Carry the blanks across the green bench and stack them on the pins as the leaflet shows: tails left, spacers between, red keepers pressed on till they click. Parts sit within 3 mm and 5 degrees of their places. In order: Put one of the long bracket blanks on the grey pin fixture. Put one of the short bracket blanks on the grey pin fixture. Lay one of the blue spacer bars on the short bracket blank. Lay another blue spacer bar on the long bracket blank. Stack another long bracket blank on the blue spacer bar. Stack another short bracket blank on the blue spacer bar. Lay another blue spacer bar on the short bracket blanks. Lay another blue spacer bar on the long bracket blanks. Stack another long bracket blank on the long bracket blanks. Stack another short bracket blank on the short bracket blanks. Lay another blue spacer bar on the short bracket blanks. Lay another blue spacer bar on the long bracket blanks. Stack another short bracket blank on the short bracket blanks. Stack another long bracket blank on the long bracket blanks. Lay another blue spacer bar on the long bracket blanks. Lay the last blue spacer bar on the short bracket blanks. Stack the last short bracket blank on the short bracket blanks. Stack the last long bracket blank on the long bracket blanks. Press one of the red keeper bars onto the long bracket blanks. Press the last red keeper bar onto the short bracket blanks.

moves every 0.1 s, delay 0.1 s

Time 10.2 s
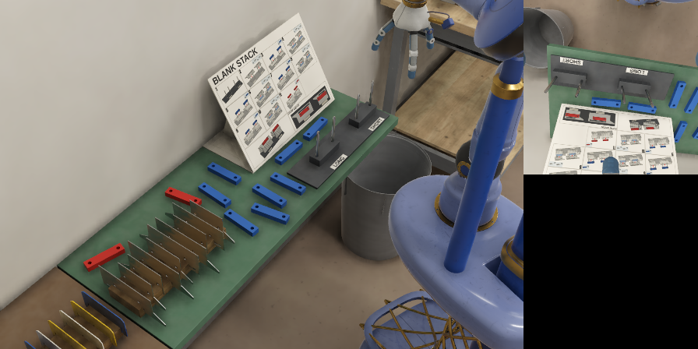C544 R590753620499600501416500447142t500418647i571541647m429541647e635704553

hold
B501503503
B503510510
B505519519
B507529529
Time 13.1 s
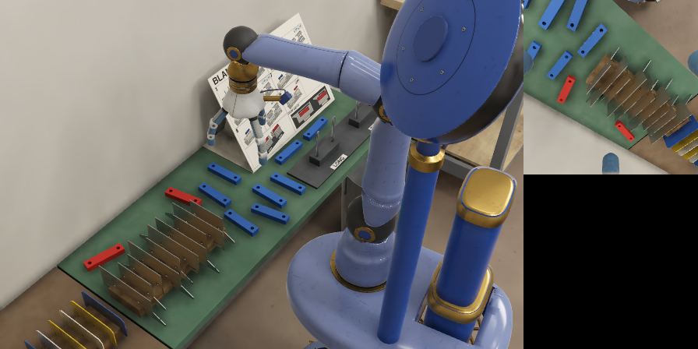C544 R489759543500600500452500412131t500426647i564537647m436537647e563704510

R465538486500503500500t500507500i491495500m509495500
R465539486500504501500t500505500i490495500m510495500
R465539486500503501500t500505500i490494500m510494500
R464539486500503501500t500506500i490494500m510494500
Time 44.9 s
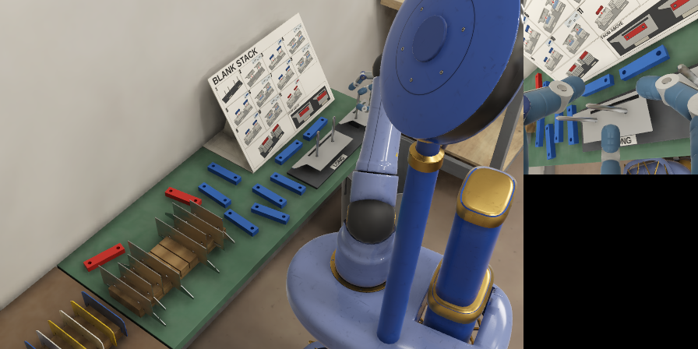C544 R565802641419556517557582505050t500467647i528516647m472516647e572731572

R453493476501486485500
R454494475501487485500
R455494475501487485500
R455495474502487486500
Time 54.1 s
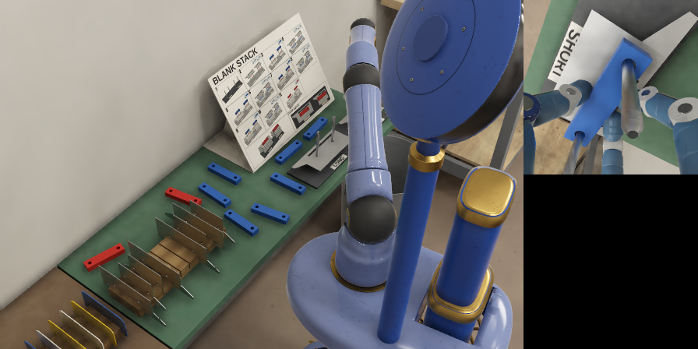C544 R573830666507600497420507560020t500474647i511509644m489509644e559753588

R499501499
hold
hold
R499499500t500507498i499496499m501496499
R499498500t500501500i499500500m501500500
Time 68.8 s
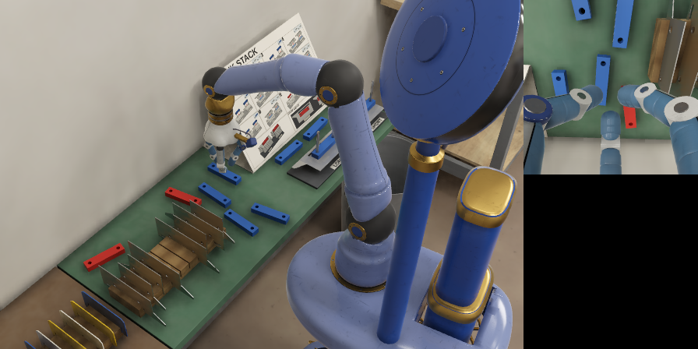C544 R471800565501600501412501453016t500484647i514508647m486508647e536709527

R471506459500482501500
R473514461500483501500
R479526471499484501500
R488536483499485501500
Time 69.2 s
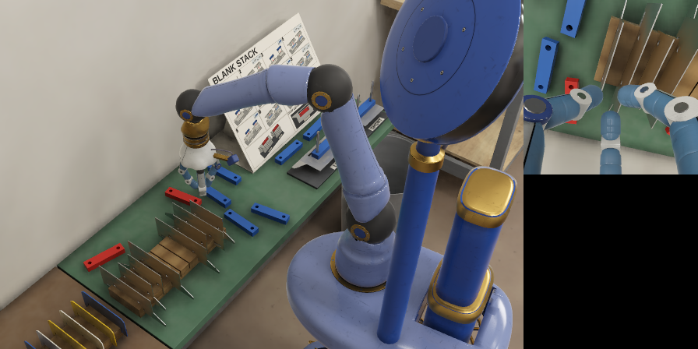C544 R460803550500600501425501434016t500484647i514508647m486508647e531710526

R495534492499488501500
R499524497499492501500
R501513500500495500500
R501504501500498500500
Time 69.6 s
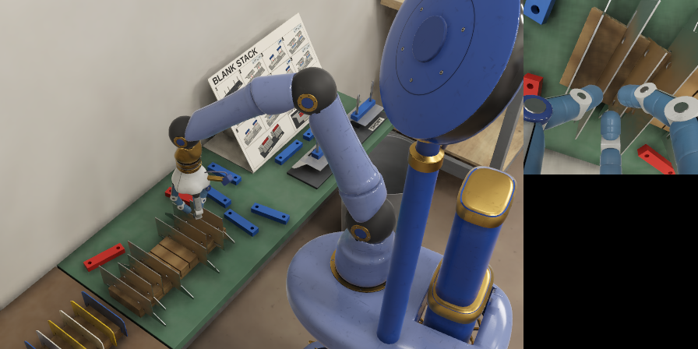C544 R457817545500600500439500421016t500484647i514508647m486508647e525714529

hold
hold
R507500495
R514500490
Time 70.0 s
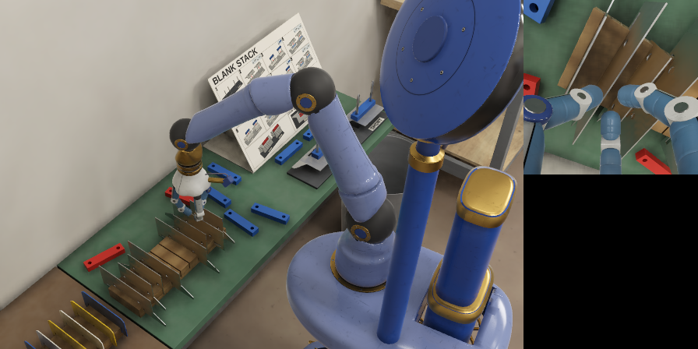C544 R457818545500600500440500420016t500484647i514508647m486508647e525713529

R515499489
R512499491
R507500495
hold
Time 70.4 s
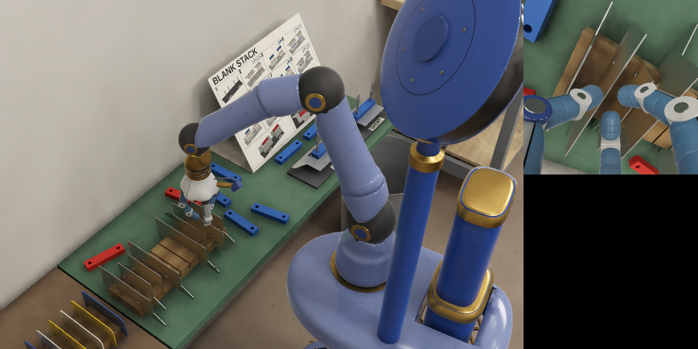C544 R462818541499600500440500420016t500484647i514508647m486508647e529711526

hold
hold
R499507501
R498515502t500503500i497498500m503499500
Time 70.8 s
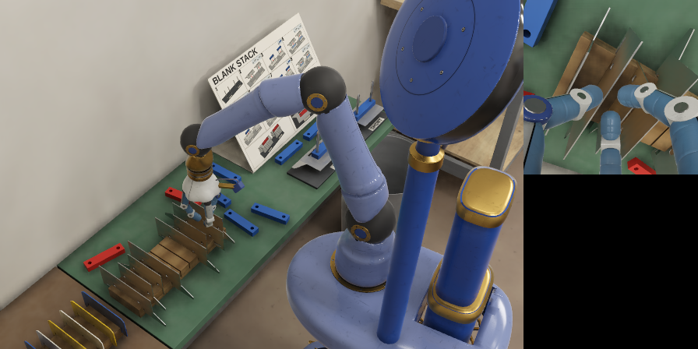C544 R463818540500600500440500420016t500484647i514508647m486508647e529711526

R498517502t500505500i495497500m505497500
R500515500t500505500
R500508499t500505500i495497500m505497500
R500503500t500505500i495497500m505497500
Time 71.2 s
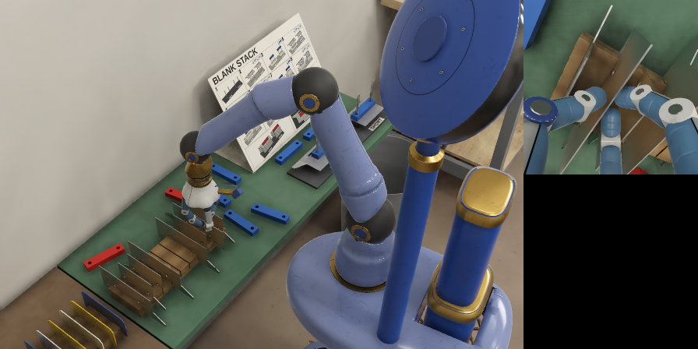C544 R462824541500600500440500420008t500488647i510506647m489506647e526713528

Rt500503500i495497500m505497500
Rt500501499i498498498m502499499
Rt500512493i485491489m514491490
Rt500522486i473484477m526485478
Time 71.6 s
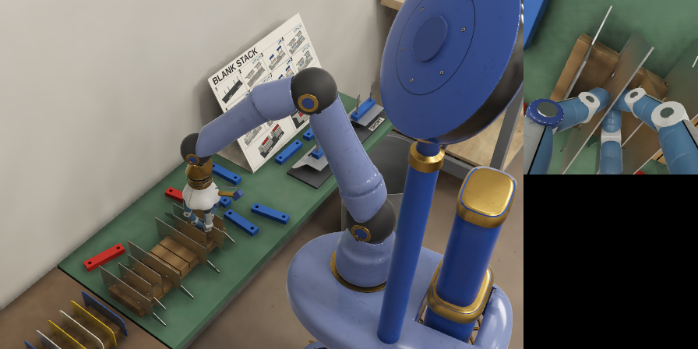C544 R462825541500600500440500420002t500490647i507504647m493505647e525713528

Rt500529480i467480468m533481468
Rt500527481m532481469
Ri468481469
hold
R500498500
R500492500
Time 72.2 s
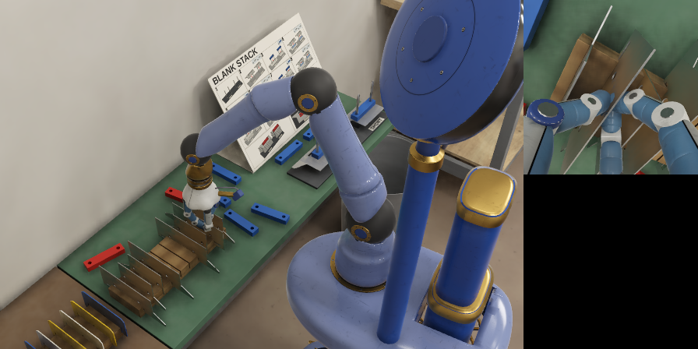C544 R462825541500600500440500420000t500492646i505503646m495503646e525713528

R500485500
R500479500
R500476500
R500470500
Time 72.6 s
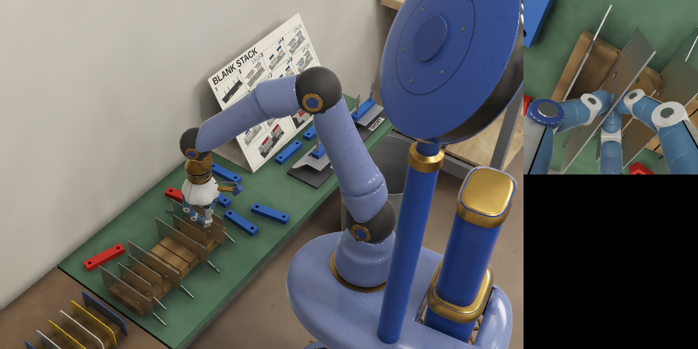C544 R462820541500600500440500420000t500492646i505503646m495503646e528712527

R500466500
R500469500
R500476500
R499486500
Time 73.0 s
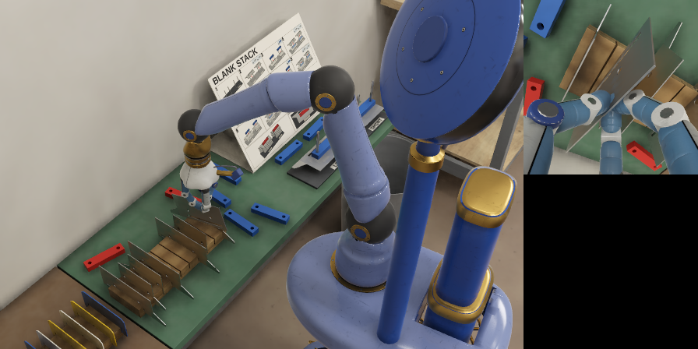C544 R463805541499600500440500420000t500492646i504503646m495503646e535709523

hold
hold
hold
R499508499
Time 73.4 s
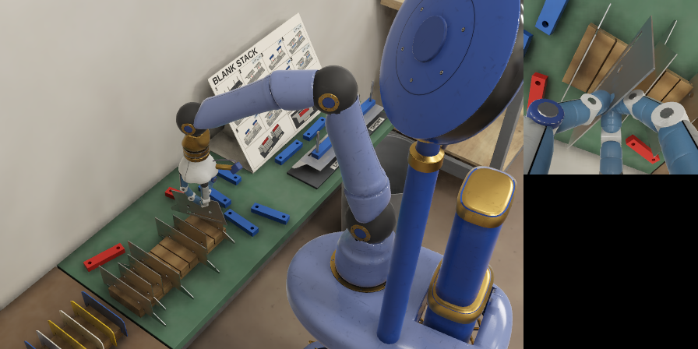C544 R462803541500600500440500420000t500492646i504503646m495503646e535709523

R498516497
R498519497
R499517497
R499515498
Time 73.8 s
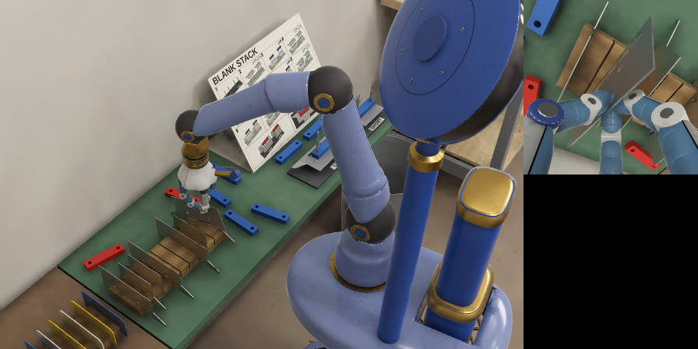C544 R462809540500600500440500420000t500492646i504503646m495503646e532710525

R500514500
R501513500
R501513500
R500512500
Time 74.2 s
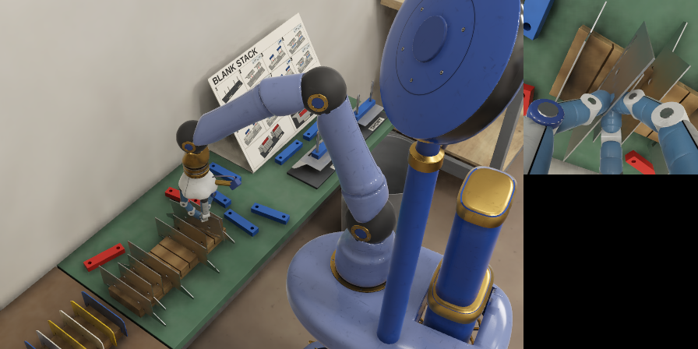C544 R461815539500600500440500420000t500492646i504503646m495503645e529711526

R500510500
R500506500
R500502500
hold
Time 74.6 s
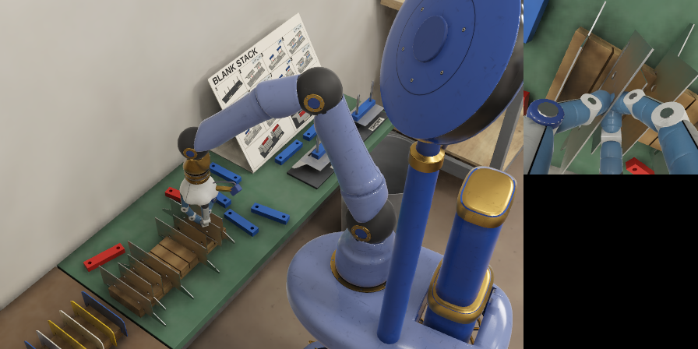C544 R461819539499600500440500420000t500492646i505504646m495503645e528712527

hold
R500501500t500514492i482489487m517490487
Rt500499500i499500500m501500500
Ri501500500m499500500
Rt500499500i501500500m499500500
Rt500499499i501500499m499500499
Ri501500499m499500499
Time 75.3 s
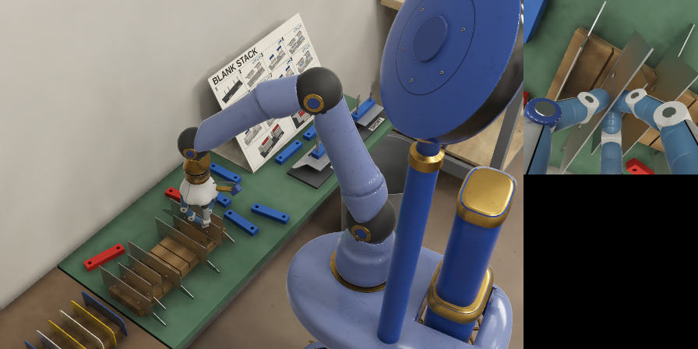C544 R461819539500600500440500420002t500490646i506505647m493505646e528712527

Rt500499499
hold
R498500501
R495500504
R492501506
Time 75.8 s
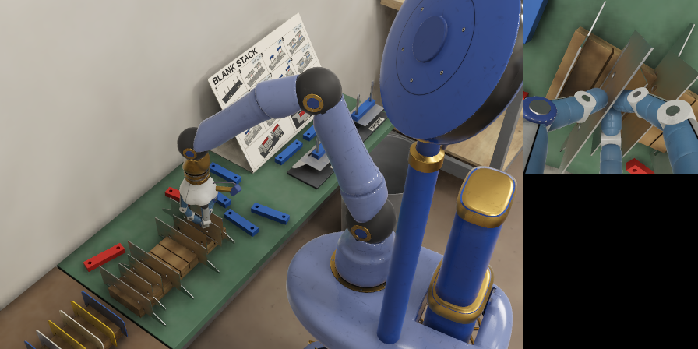C544 R461820539500600500440500420004t500488645i508505646m492505645e527712527

R490501508
R490501508
R492500506
R495500504
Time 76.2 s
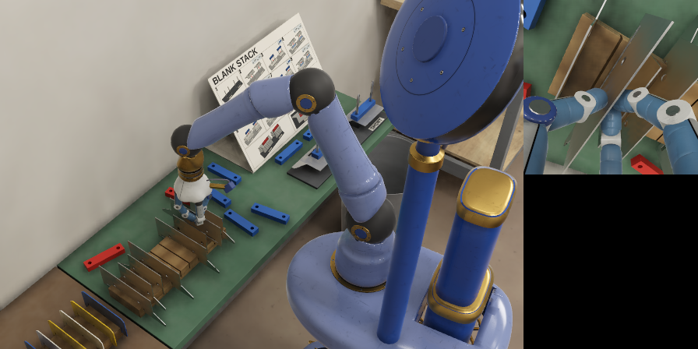C544 R457820543500600500440500420004t500488645i508505646m492505645e524714529

hold
hold
Rt500500501i499499501m500500501
R500500500500501500500t500502501i497498501m502498501
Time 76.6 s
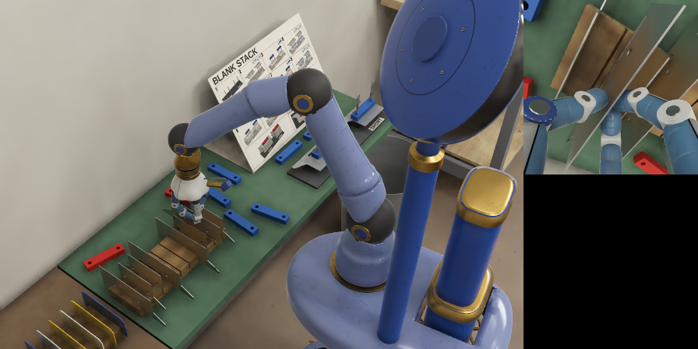C544 R456820544500600500440500420004t500488645i508505646m492505645e523715530

Rt500503501
Rt500504500i496497499m504498500
Rt500504498i493495496m506496497
Rt500515491i480488485m520489486
Rt500524483i469482471m530483472
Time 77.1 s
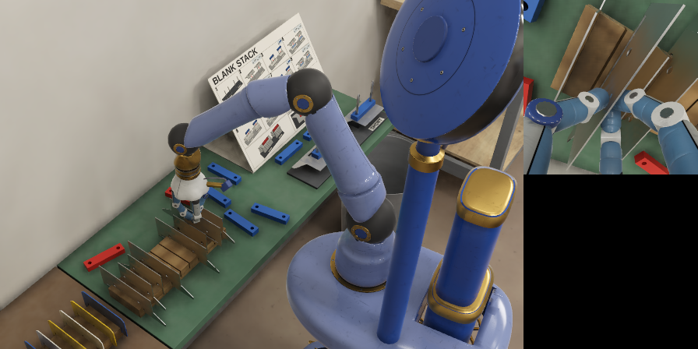C544 R456820544500600500439500421001t500490647i506504647m493504647e523715530

Rt500526481i467480467m533481468
Rt500526482
hold
hold
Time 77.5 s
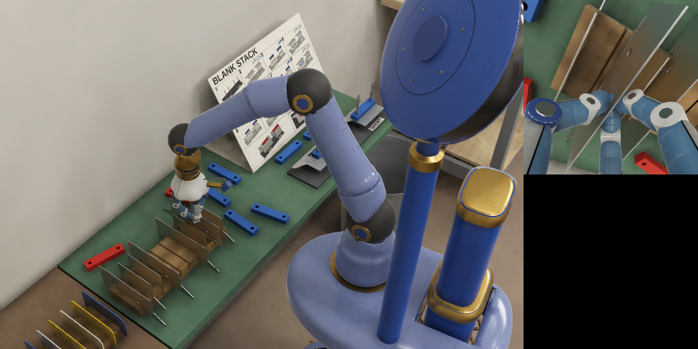C544 R456820544500600500439500421000t500492645i504503646m495503646e523715530

hold
R500498500
R500492500
R500484500
R501475500
R500469500
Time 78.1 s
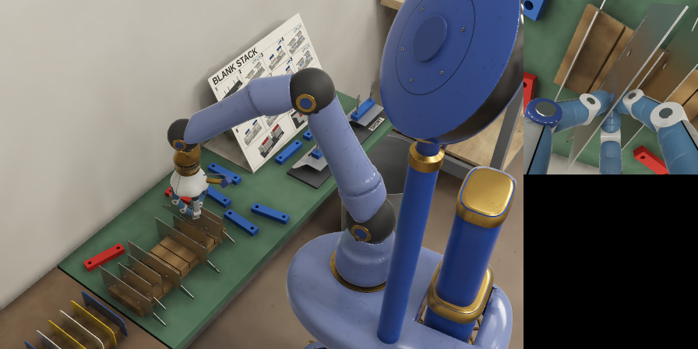C544 R456816543500600500439500421000t500492645i504503646m495503646e524714529

R500469500
R500475500
R500486500
hold
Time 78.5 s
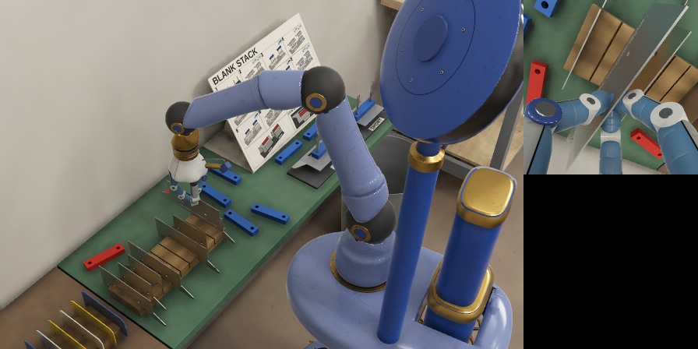C544 R456804543500600500439500421000t500492645i504503646m495503646e529711527

hold
hold
R500495500498502500500
R500491501495505499500
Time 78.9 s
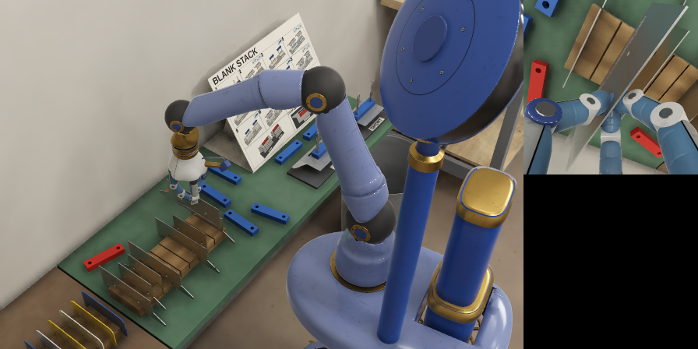C544 R456803543500600500439500421000t500492645i504503646m495503646e529711526

R500486502492509499500
R500482502489512499500
R502480504488514498500
R505481506488514497500
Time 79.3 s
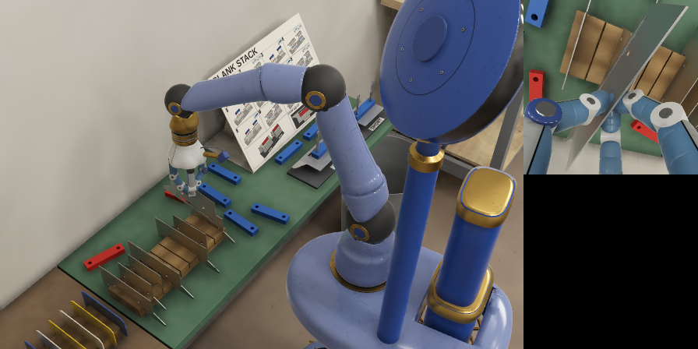C544 R456797544500599486428491431000t500492645i504503646m495503646e529711528

R508483508487514498500
R512486510487514498500
R514489512487514498500
R515493513487514498500
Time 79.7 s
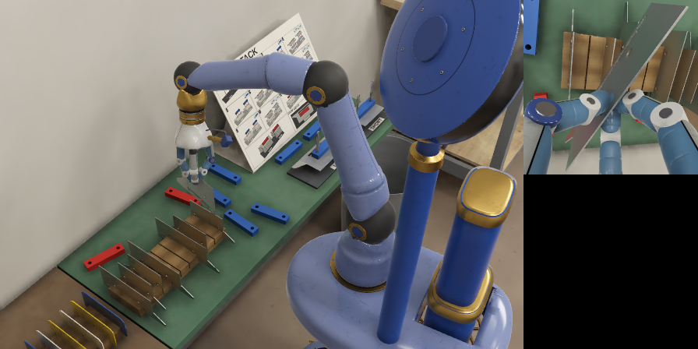C544 R461789547498594466413481454000t500492645i504503646m495503646e532712533

R517497514487514498500
R518499514487514498500
R517500514487514497500
R517501515487514497500
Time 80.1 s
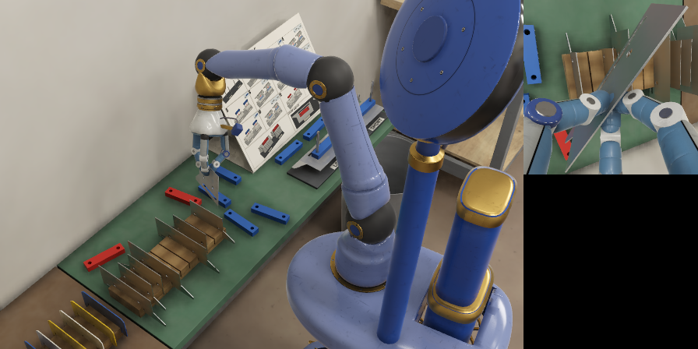C544 R467788552492587451406477474000t500492645i504503646m495503646e534712536

R517501515488514498500
R518500514488514498500
R518501513487514498500
R518502514487514498500
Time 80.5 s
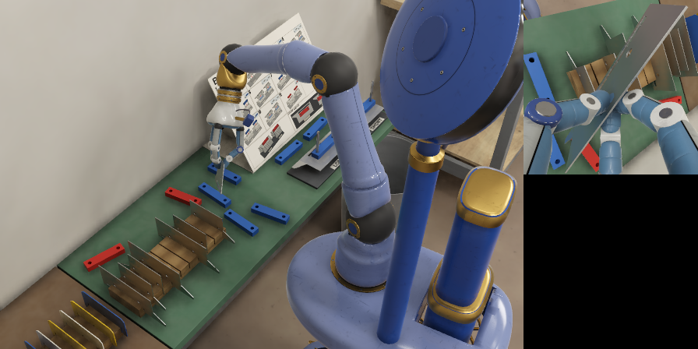C544 R474788558483577438402478499000t500492645i504503646m495503646e537713541

R517501514487514498500
R517501513487514498500
R518501513487514498500
R518502513487514498500
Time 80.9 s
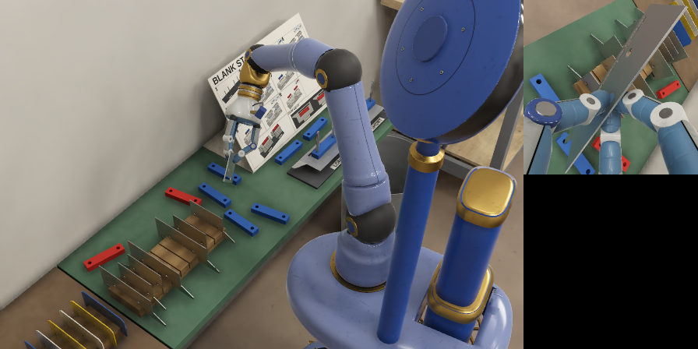C544 R481789564471565429404483524000t500492645i504503646m495503646e539714546

R518502513488514499500
R518501513488514499500
R518502513487513498500
R517502513487513498500
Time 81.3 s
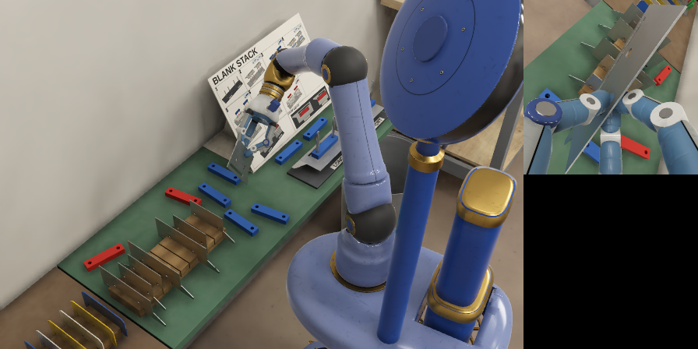C544 R489789569457552426412492546000t500492645i504503646m495503646e543716551

R517502513487514499500
R518502512487514499500
R518502513487514498500
R518503512487513498500
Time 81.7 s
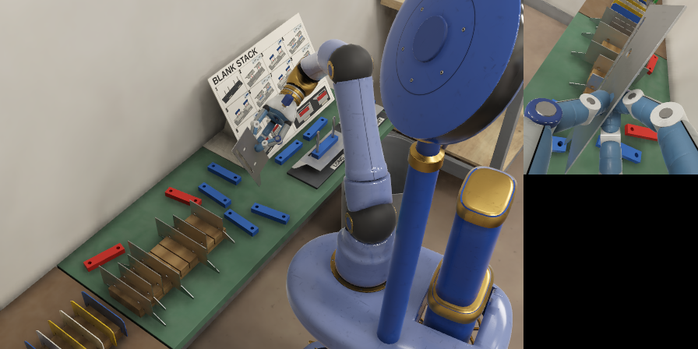C544 R497790576441537429425507566000t500492645i504503646m495503646e548719557

R518503512487513499500
R517502512487514499500
R517503512487514499500
R517503512487513499500
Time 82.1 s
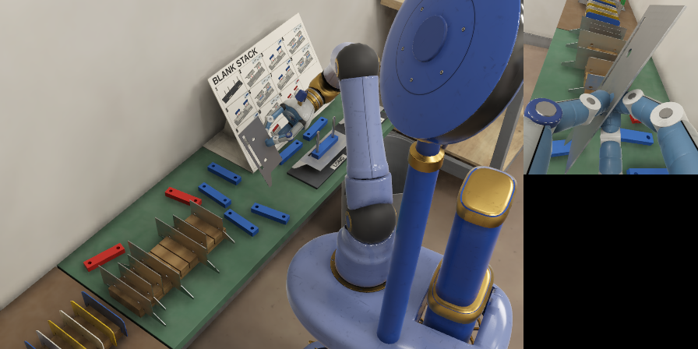C544 R503791581429526435438520576000t500492645i504503646m495503646e551721561

R518503512487513499500
R518503511487514499500
R517502511487514499500
R517503512487514499500
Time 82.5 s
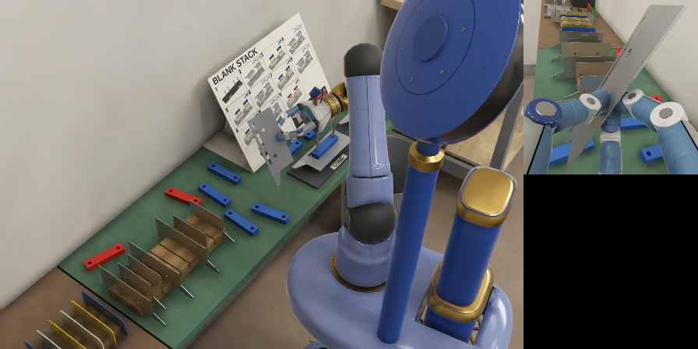C544 R511792586417516447455537582000t500492645i504503646m495503646e555723565

R517503512487513500500e517504506
R517503511487513500500e519504504
R517503511487514500500e521503502
R517503511487514500500e520502501
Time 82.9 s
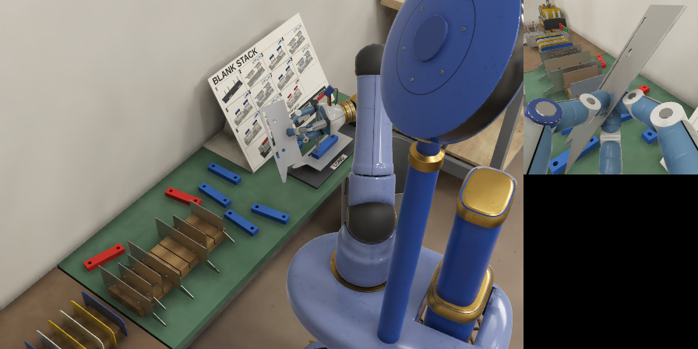C544 R519793593406506465474555579000t500492645i504503646m495503646e564725567

R517503511487514500500e515502501
R517503511487514499500
R516503511487513499500
R517503511487513500500
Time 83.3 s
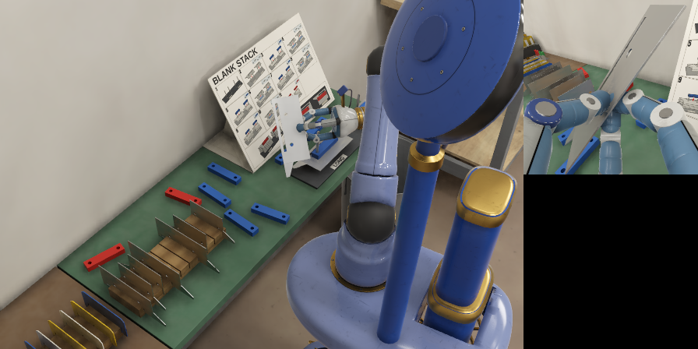C544 R525795598402503482489569572000t500492645i504503646m495503646e569726567

R516503512487514500500
R516503511487514500500
R516503511487514501500
R517503511487514501500
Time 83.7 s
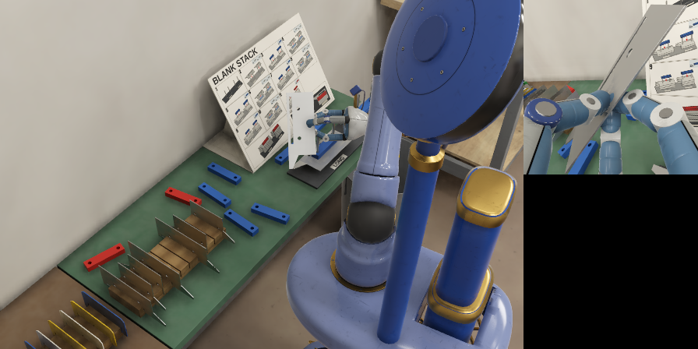C544 R533796604400501505503583556000t500492645i504503646m495503646e573726567

R516503511487514500500
R516503511487514500500
R516504511487514500500
R516504511487513501500
